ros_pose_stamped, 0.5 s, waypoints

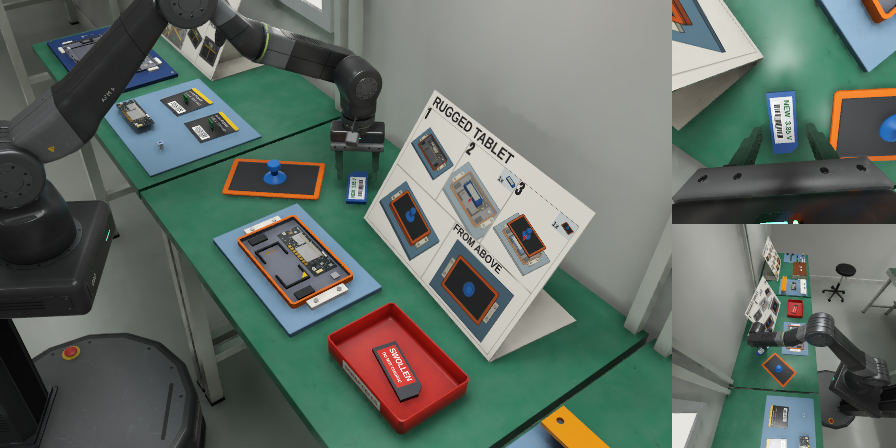R 696 172 44, 0 -1 -100, -99 12 0, 63. Base. Camera 591 -974 887, 4 76 -65, 100 -6 -1
pose: {position: {x: 0.6955, y: 0.1717, z: 0.0436}, orientation: {x: 0.662, y: -0.749, z: 0.001, w: 0.002}}
gripper: {position: 0.0627}
base: {forward: 0.0000, left: 0.0000, turn_left: 0.000}

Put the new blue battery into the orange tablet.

pose: {position: {x: 0.6972, y: 0.1740, z: 0.0138}, orientation: {x: 0.662, y: -0.749, z: 0.000, w: 0.003}}
gripper: {position: 0.0557}
base: {forward: 0.0000, left: 0.0002, turn_left: 0.000}
